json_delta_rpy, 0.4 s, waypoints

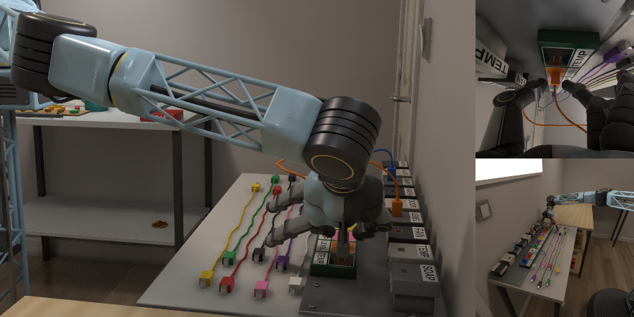R 805 -315 59, 3 73 -68, -100 3 0, 26, tips 0 -26 175, 30 115 164, 0 24 178, -30 119 162. Base. Camera 799 -1277 394, -17 96 -22, 98 17 0

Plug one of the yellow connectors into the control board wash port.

{"arm": {"position": {"x": -20.8, "y": -26.8, "z": 124.6}, "rotation": {"roll": -10.5, "pitch": 0.1, "yaw": -0.2}, "grip": 0.18, "thumb": {"thumb_x": 0.0, "thumb_y": -0.2, "thumb_z": -0.1}, "index": {"index_x": 0.0, "index_y": 9.8, "index_z": -7.8}, "middle": {"middle_x": 0.0, "middle_y": 1.0, "middle_z": 0.0}, "ring": {"ring_x": 0.0, "ring_y": 5.3, "ring_z": -5.1}}}
